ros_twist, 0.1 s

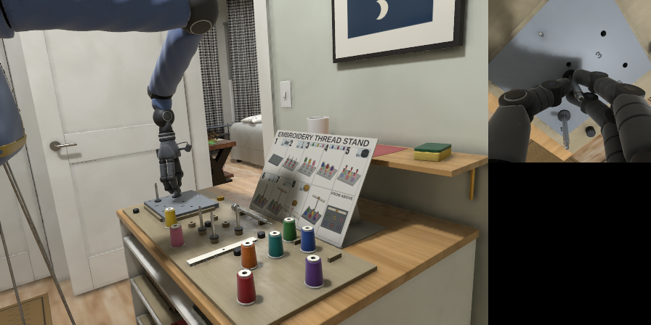R 603 113 83, 1 -13 -99, -60 -79 10, 0, tips 0 -8 175, 15 14 178, -15 6 176. Camera 344 -1099 422, 40 89 -21, 90 -42 -8

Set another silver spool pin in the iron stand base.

twist: {linear: {x: 0.014, y: -0.008, z: -0.006}, angular: {x: 0.00, y: 0.00, z: 0.00}}
gripper: {position: 0.000}
thumb: {thumb_x: 0.000, thumb_y: 0.000, thumb_z: 0.000}
index: {index_x: 0.000, index_y: 0.000, index_z: 0.000}
middle: {middle_x: 0.000, middle_y: 0.000, middle_z: 0.000}
